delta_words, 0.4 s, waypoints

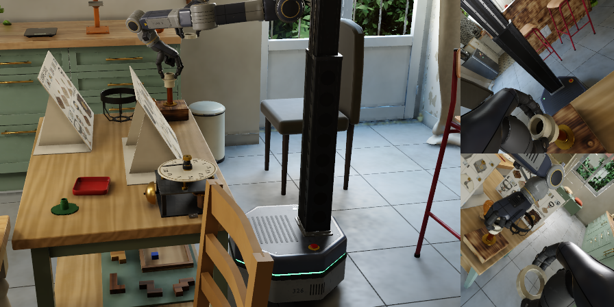R -166 485 2586, 0 100 0, -89 0 -46, 53, tips 16 10 124, 24 78 125, 6 78 125, -10 43 56, -22 42 50. L -233 606 2380, 0 100 0, -98 0 -17, 33, tips 13 -23 124, 23 -71 125, 6 -71 125, -10 -43 56, -22 -41 51. Base. Camera 1576, 0 36 93, 100 -1 0

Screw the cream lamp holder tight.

R right 0 tipaway 0 close 15t502524497i498488498m500489497r500500500l501499500 L right 0 ccw 18 open 10t500506500i500494500m500494500r500500501l501500500 B500500500
